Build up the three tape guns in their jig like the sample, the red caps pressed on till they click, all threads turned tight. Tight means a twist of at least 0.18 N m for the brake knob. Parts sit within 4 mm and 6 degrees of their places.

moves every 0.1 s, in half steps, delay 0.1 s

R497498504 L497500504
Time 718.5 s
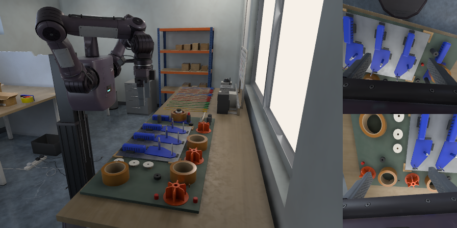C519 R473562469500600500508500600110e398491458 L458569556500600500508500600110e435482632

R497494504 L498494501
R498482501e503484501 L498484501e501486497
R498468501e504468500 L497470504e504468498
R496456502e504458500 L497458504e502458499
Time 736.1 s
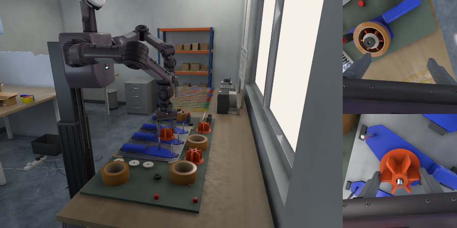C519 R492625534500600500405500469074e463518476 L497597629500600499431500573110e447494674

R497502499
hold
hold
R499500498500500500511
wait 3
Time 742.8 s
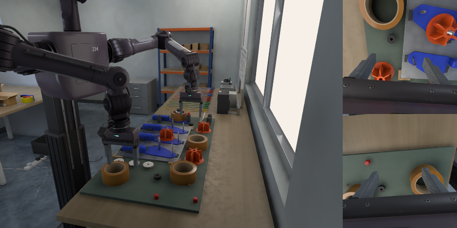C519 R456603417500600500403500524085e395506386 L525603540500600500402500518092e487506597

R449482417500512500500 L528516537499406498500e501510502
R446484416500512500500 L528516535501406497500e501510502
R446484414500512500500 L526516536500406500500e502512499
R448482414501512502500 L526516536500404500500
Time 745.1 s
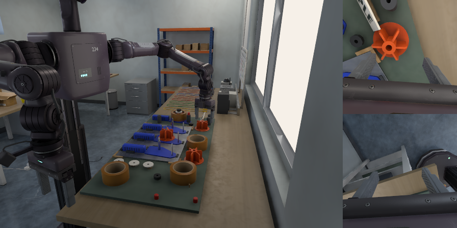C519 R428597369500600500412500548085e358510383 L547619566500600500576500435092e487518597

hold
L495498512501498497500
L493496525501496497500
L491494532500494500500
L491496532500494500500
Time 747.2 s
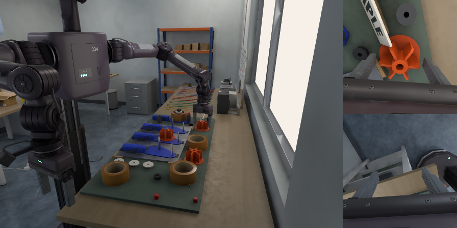C519 R428597369500600500412500548085e358510383 L545629573500600500579500439092e486521599

hold
hold
hold
hold
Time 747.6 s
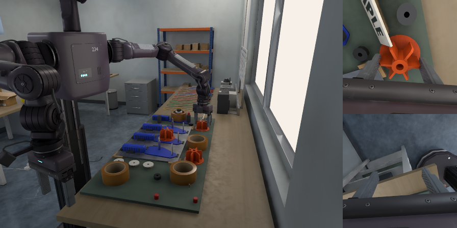C519 R428597369500600500412500548085e358510383 L545629573500600500579500439073e486521599

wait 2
L498480501
L498458501
L497434499
L490420501
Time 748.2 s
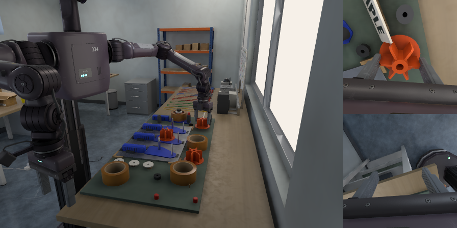C519 R428597369500600500412500548085e358510383 L545624573500600500579499439073e485520600

L464420505
L434430504503498501500
L416450493
L405468490
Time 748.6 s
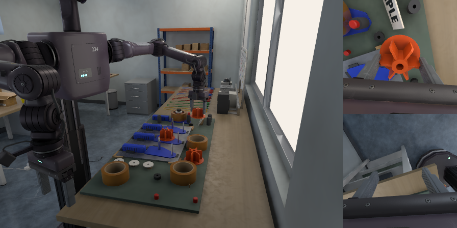C519 R428597369500600500412500548085e358510383 L538609573501600500579500439073e478517609

L400478487
L400486487
L406500487
L413512490
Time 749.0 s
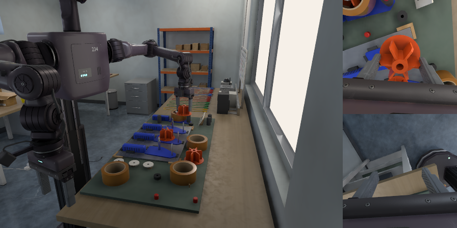C519 R428597369500600500412500548085e358510383 L517604570501600500579500439073e465519619

L427512494
L444508495
L470510497
L487512498
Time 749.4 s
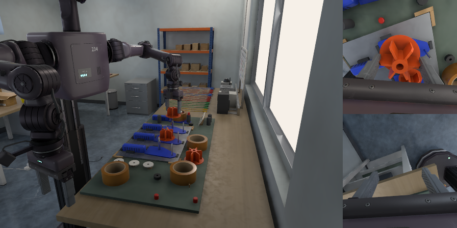C519 R428597369500600500412500548085e358510383 L501606568500600500580500439073e456521623

L496508499
hold
hold
hold
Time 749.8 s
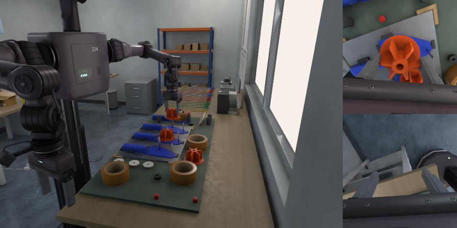C519 R428597369500600500412500548085e358510383 L500608568500600500579500439073e456521623

L499502503
L499508504
L499514504
L499516503
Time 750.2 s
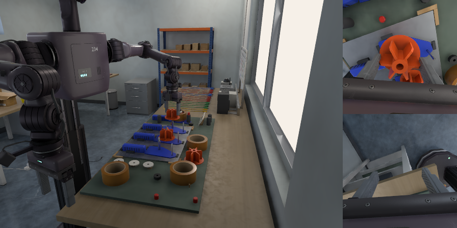C519 R428597369500600500412500548085e358510383 L500609568500600500579500439073e456521624

L498520501
L497522499
L498528501
L498534501
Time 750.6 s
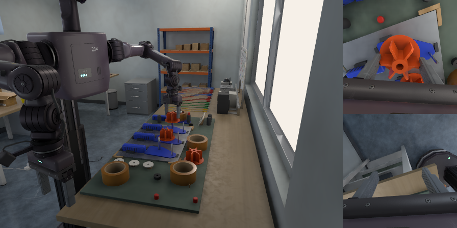C519 R428597369500600500412500548085e358510383 L500614568500600500579500439073e457520623

L498536501
L498536501
L499530503
L498524501
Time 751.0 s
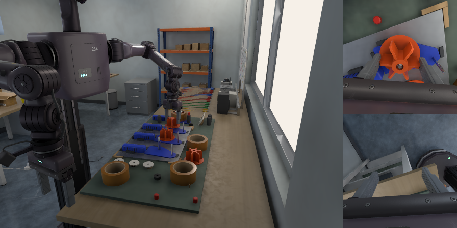C519 R428597369500600500412500548085e358510383 L500622568500600500579500439073e460520621

L498516501
L498508501
L498502501
hold
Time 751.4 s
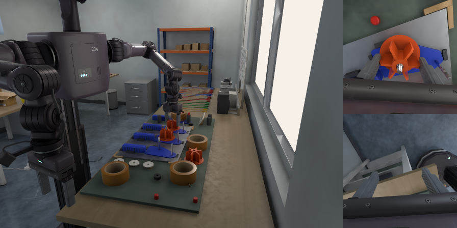C519 R428597369500600500412500548085e358510383 L500626568500600500579500439073e462520621

hold
L498500501500500500511
hold
hold
hold
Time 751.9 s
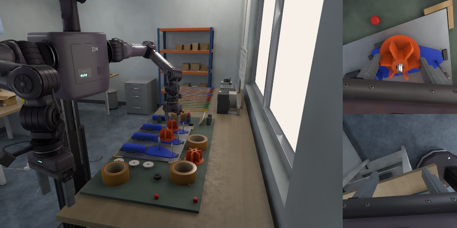C519 R428597369500600500412500548085e358510383 L500626568500600501579500439074e462520620

hold
hold
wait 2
L499478503
L500454500
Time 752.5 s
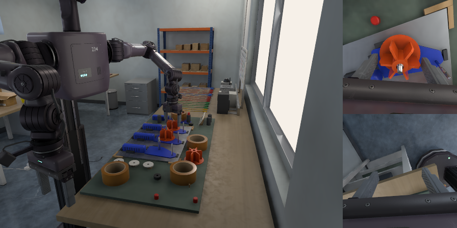C519 R428597369500600500412500548085e358510383 L500626568500600500579500439084e462520620

L500430494
L502420480500500500508
L513440448500502500500
L523470413500506500500
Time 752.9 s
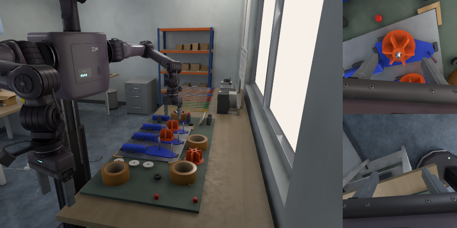C519 R428597369500600500412500548085e358510383 L501612566500600500580500439084e459520622

Re504500501 L528490397500508500500e599480429
L530496394500510500500e596476418
L528496397500510500500
L522500397500510500500
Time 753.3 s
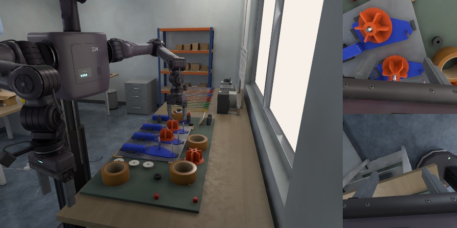C519 R428597369500600500412500548085e358510383 L507608545501600500576500435092e478516609

L525500398500510500500
L526502395498510501500
L528504395497510499500
L528506397499510498500
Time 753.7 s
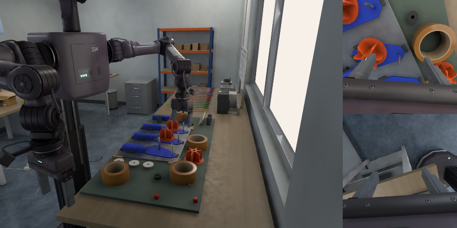C519 R428597369500600500412500548085e358510383 L513609522500600500571501429092e493514588

L527508399500510500500
L525514400500510500500
L525518404497510499500e512508391
Re510496499 L524522411497510499500
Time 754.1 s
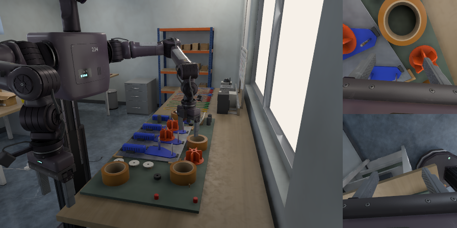C519 R428597368500600500412500548085e358510383 L519611499500600501565501424092e500516564

L520526431499510498500e500518412
L512528452499510498500e496516432
L509518470497508499500
L504518492500506500500
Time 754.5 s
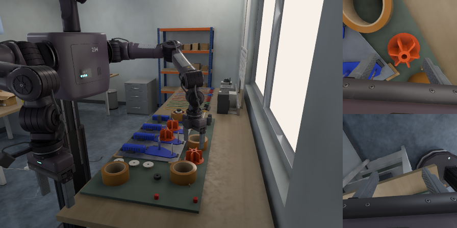C519 R428597368500600500412500548085e358510383 L524617482500600500559500419092e499518546

L501510502
hold
hold
hold
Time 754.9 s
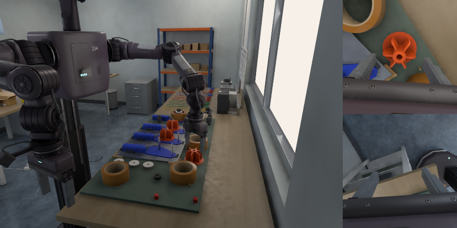C519 R428597368500600500412500548085e358509383 L524620480500600501557501418092e499520543

hold
L499500504
L500500506
hold
hold
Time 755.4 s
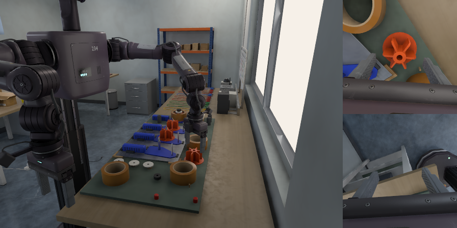C519 R428597368500600500412500548085e358509383 L525620480500600501557500418092e499520543

hold
L496508501498502501500
L496518501497506499500
L497530503
L497538503
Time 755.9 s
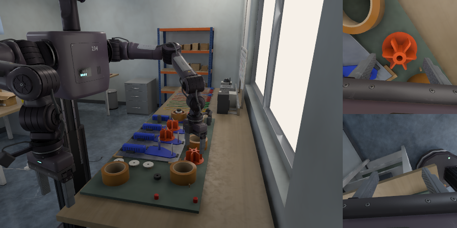C519 R428597368500600500412500548085e358509383 L524622480500600500555500416092e499521543

L499534503
L499522504
L499510503500500500500
hold
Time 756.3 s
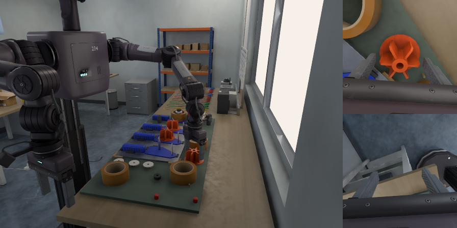C519 R428597368500600500412500548085e358509383 L524629480500600500555500416092e498525542

hold
L499498503500500500469
hold
hold
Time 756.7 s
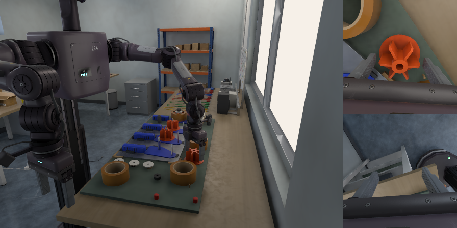C519 R428597368500600500412500548085e358509383 L524629480500600500554500416092e498525541

hold
hold
hold
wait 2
L499478504
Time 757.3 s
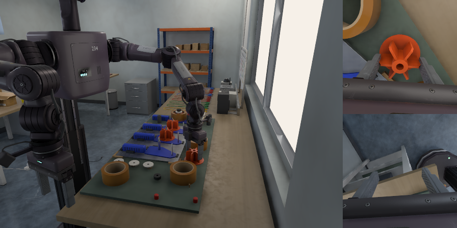C519 R428597368500600500412500548085e358509383 L524629480500600500554500416073e498525541

L499456504
L499432503
L494416506
Re508500500 L473412515e504448526
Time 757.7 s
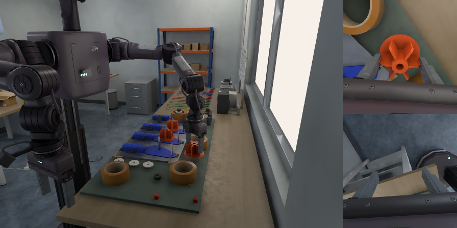C519 R428597368500600500412500548085e358509383 L524618480501600500554499416073e499521544

L450424526e501440535
L428446539e499456544
L414468546e498474549
L406484548e496476541
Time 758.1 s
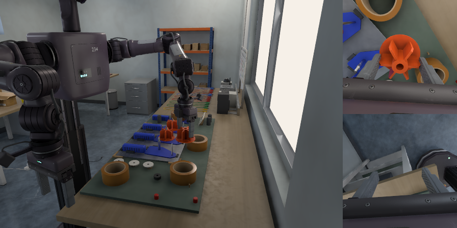C519 R428597368500600500412500548085e358510383 L512604486501600500554499416073e500509553

L406492548e495480537
L410498547e496492535
L417504543e498504526
L435514533e500512513
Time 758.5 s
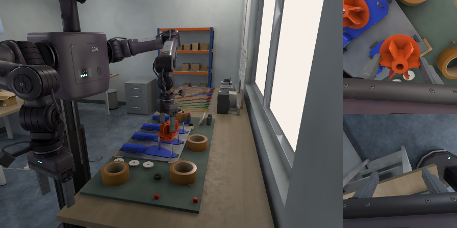C519 R428597368500600500412500548085e358510383 L492603496501600500554499416073e499505563

L455522524e501516504
L477524513e503512501
L492518507
L497508503
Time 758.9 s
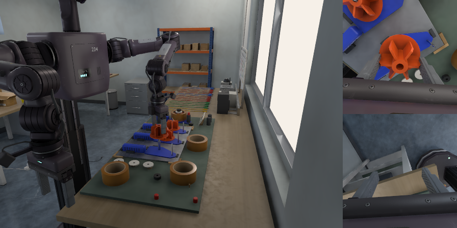C519 R428597368500600500412500548085e358510383 L484607500501600500554500416073e499508566

L499502503
hold
hold
L499502503
L499506503
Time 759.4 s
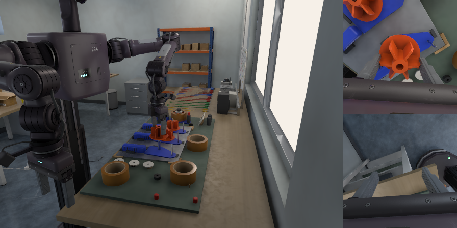C519 R428597368500600500412500548085e358510383 L484608500500600500554500416073e499508566

L499512503
L499518503
L499522503
L499524503
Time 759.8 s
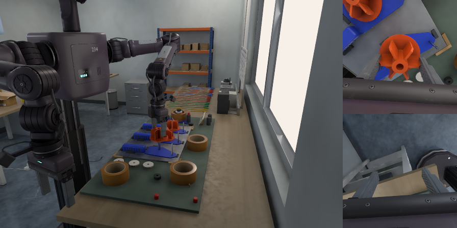C519 R428597368500600500412500548085e358510383 L484611500500600500554500416073e499510565

L499528503
L501532502
L499536503
L499536503
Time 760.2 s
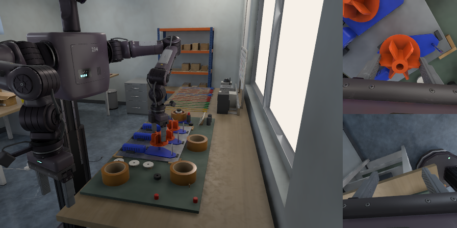C519 R428597368500600500412500548085e358510383 L484617500500600500554500416073e500514563

L499532503
L499524503
L499516503e501506491
L499508503e502500493
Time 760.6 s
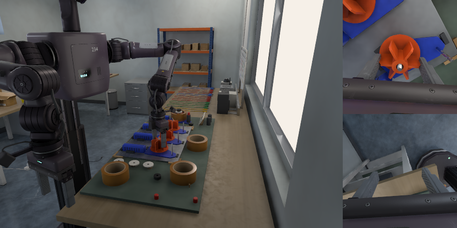C519 R428597368500600500412500548085e358510383 L484625500500600500554500416073e500518562

hold
hold
L501500502
hold
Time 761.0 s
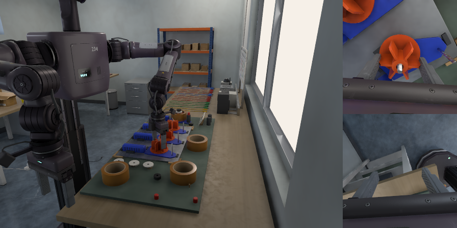C519 R428597368500600500412500548085e358509383 L484626500500600500554500416073e500518561

L499500503500500500511
hold
hold
hold
hold
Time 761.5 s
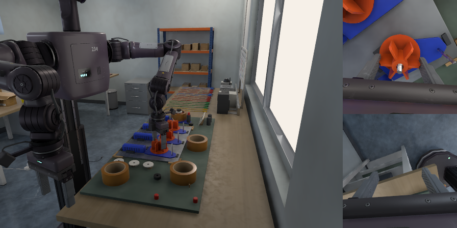C519 R428597368500600500412500548085e358509383 L484626500500600500554500416080e500518561

hold
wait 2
L499478503
L499452503
L495430497
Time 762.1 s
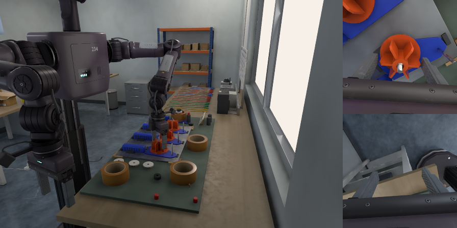C519 R428597368500600500412500548085e358509383 L484624500500600500554500416084e500517561

L488420487500500500526
L467440460e501470456
L445472431e503486415
L434494416e496502392
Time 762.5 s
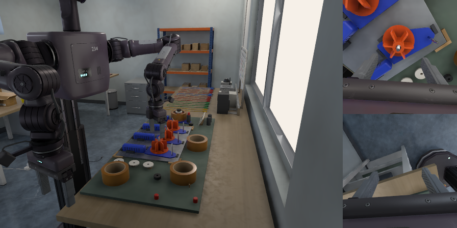C519 R428597369500600500412500548085e358509383 L482611497501600500555499416084e500510559

L433504412e489512390
L433508414e481518393
L432512417e474518397
L433516418498500501500e464522400
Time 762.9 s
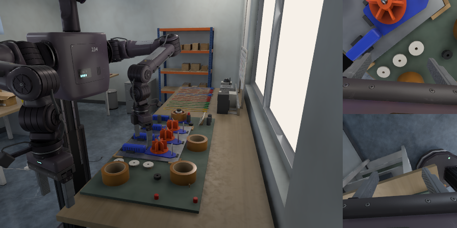C519 R428597368500600500412500548085e358509383 L468609478501600500554500416110e497512535

L434516418e458524406
L439516420e454522414
L443516426e450522421
L452518440e452518435
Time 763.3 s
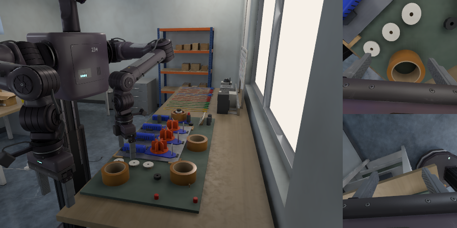C519 R428597368500600500412500548085e358510383 L452614457500600500555500416110e488516514

L462522458
L480520475
L491516490
L497508499
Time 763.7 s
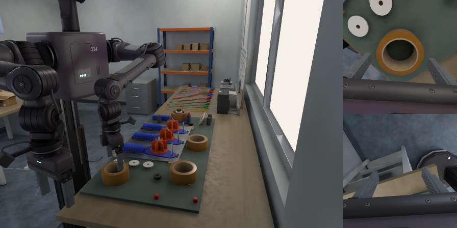C519 R428597368500600500412500548085e358509383 L443619446500600500554500416110e480520504

hold
hold
hold
L499510504
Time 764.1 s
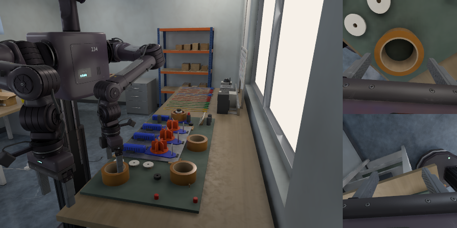C519 R428597368500600500412500548085e358509383 L443620446500600500554500416110e479521503

L497522505
L497532505
L501536504
L499532503
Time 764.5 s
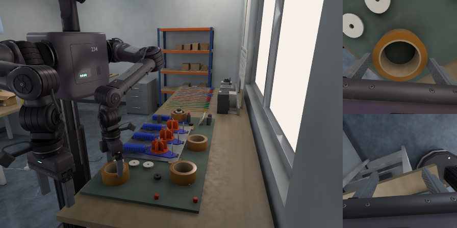C519 R428597368500600500412500548085e358509383 L443625446500600500554500416110e478524503

L499522503
L499510503
L499502503
hold
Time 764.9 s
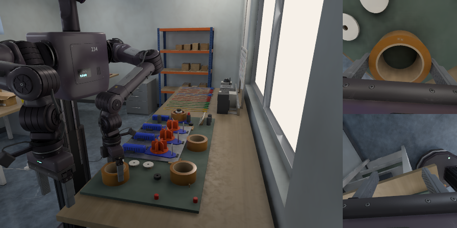C519 R428597368500600500412500548085e358509383 L443630446500600500554500416110e477527502

L501498502500500500482
L499498503
hold
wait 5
L501480502
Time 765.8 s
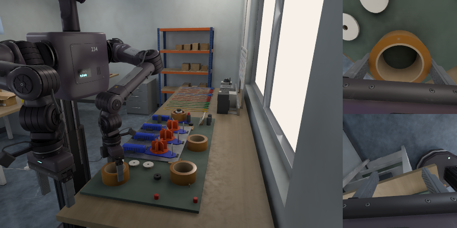C519 R428597368500600500412500548085e358509383 L443630446500600500554500416105e477527502

L501458502
L499434504
L500418508
L520422529e525436526
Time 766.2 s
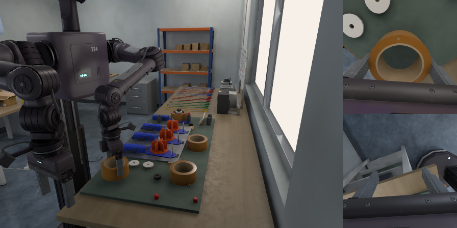C519 R428597368500600500412500548085e358509383 L443622446500600500554500416105e479523503

L538438555e535430546
L552460574e546452565
L559476582e547476575
L562482583e545482584
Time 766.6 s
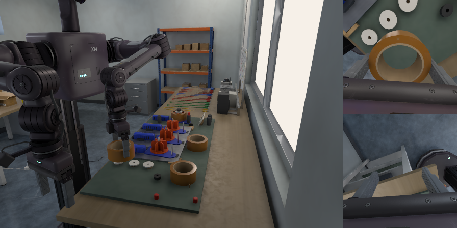C519 R428597368500600500412500548085e358509383 L450608456500600500554499416105e487510514

L559484582e537482585
L559484580e529480585
L559484582
L560486584
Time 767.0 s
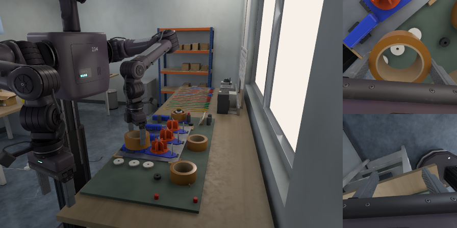C519 R428597368500600500412500548085e358510383 L464605474500600500554500416105e496506533

L560492584
L556496579
L549502570e499496578
L538512555e497500558
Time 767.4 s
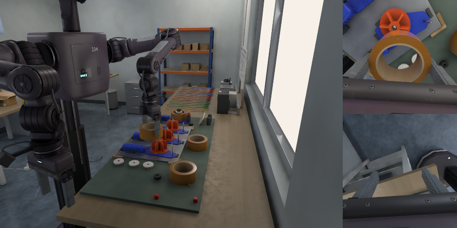C519 R428597369500600500412500548085e358510383 L477603491500600500554500416105e499504556

L527520538
L515520521
L505516509e503520503
L499510504
